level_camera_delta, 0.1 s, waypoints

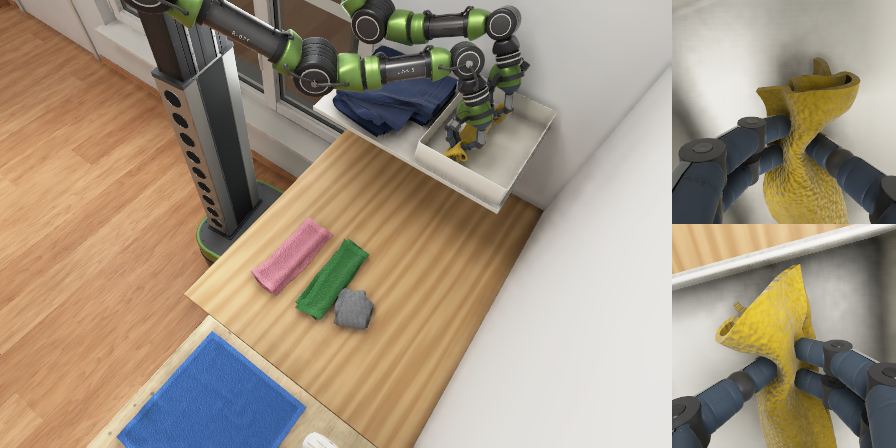R 377 846 770, -1 100 -1, -72 0 70, 11, tips 0 -14 144, 12 15 146, -12 13 146. L 481 842 903, 0 100 0, 51 0 -86, 11, tips 0 23 145, 12 -4 148, -12 -6 147. Base. Camera 1241, 4 85 52, 100 -5 0

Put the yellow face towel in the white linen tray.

R506492496499499500489t500505498i500495498m500494498 L503492498500499500490t500490497i500510496m500508496 B500500500
